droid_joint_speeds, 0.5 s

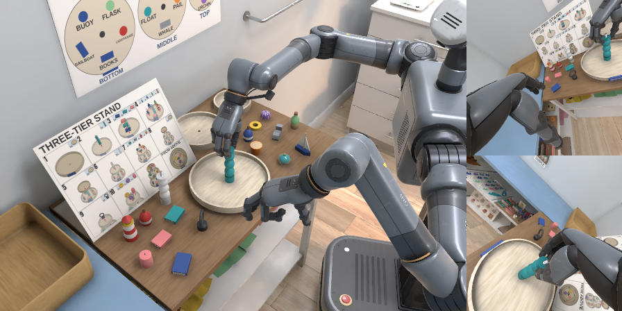R joints 87 32 -67 85 93 -59 -3, 598 122 150, -1 -1 -100, 32 95 -1, 22, tips 17 27 124, 25 66 125, 6 66 125, -13 41 63. L joints -8 73 47 129 83 -98 24, 422 435 265, 0 0 -100, -100 0 0, 96, tips 17 13 122, 29 -106 123, 6 -107 125, -13 -40 67. Torso joints 541. Base. Camera 393 1018 970, 16 -72 -68, -98 -21 0

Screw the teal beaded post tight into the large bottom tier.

[0.22, -0.08, -0.38, 0.29, -1.01, -0.51, 2.54, 0.93, 0.002, 0.009, -0.003, 0.000, -0.002, 0.000, 0.000, -0.003, -0.001, 0.000, 0.001, -0.009, 0.00, 0.00, 0.00, 0.01, 0.00, 0.00, 0.00, 0.00, 0.000, 0.000, 0.000, 0.000, 0.000, 0.000, 0.000, 0.000, 0.000, 0.000, 0.000, 0.000, 0.002, 0.000, 0.000, 0.000]
